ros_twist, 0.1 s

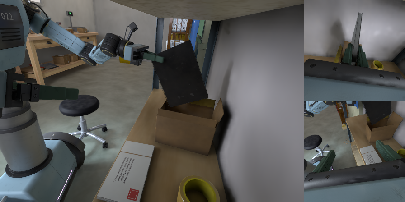R 380 -317 912, 45 80 -39, 89 -44 12, 110. L 632 -49 934, 91 -38 -13, -39 -92 1, 13. Camera 560 -609 1041, 8 89 -44, 100 -6 6

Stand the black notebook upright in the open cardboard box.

right_twist: {linear: {x: 0.000, y: 0.000, z: 0.000}, angular: {x: 0.00, y: 0.00, z: 0.00}}
right_gripper: {position: 0.110}
left_twist: {linear: {x: 0.106, y: -0.028, z: -0.081}, angular: {x: 0.13, y: 0.57, z: 0.02}}
left_gripper: {position: 0.001}
